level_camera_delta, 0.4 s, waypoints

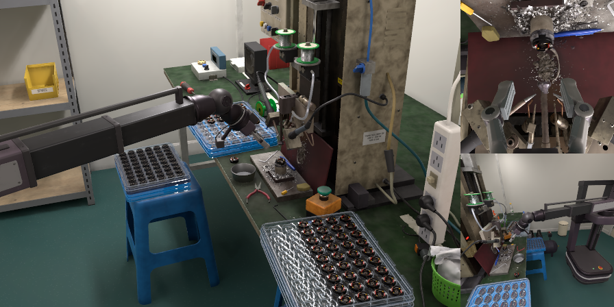R 75 686 1398, 63 76 17, -27 1 96, 45. Camera 837, -2 46 89, 100 4 0

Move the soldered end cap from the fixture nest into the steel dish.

R503574502501500498500
